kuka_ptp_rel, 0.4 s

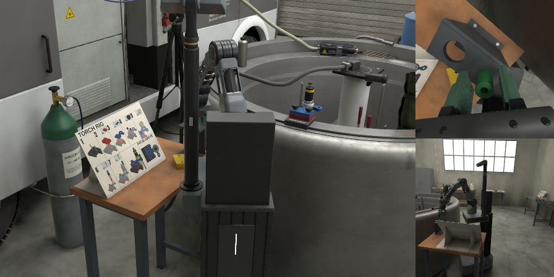R joints -21 22 116 -1 28 4, 480 157 1007, 23 8 -97, 30 -95 0, 38. Torso joints 574. Base. Camera -1694 105 1949, 90 0 -43, 1 -100 1

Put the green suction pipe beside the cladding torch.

PTP_REL {A1 -0.01, A2 0.01, A3 -0.01, A4 -0.05, A5 0.01, A6 0.04}
GRIP(0.2)
